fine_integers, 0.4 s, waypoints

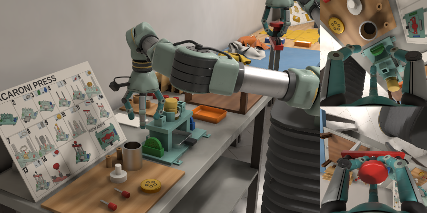R 275 -297 337, 0 0 -100, 24 97 0, 20, tips 0 -19 146, 15 9 145, -16 8 145. L 571 201 151, 0 0 -100, 99 -13 0, 66, tips 0 41 146, 36 -20 147, -35 -21 146. Base. Camera 102 1189 620, 36 -86 -37, -92 -39 0
27475,-29658,33726,-3793,-31158,-61,2032,0,-1914,14584,1535,866,14537,-1568,822,14543,57133,20070,15110,23553,20741,27,6620,0,4104,14649,3600,-2041,14673,-3521,-2075,14625,0,0,0

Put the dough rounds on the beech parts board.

27449,-29648,33984,-3793,-31168,-67,3461,100,1624,12255,-2356,-1782,10345,2370,-1813,10243,52140,4644,18541,23565,20739,-9,6723,0,4123,14651,3635,-2051,14677,-3590,-2159,14629,-12,-6,2
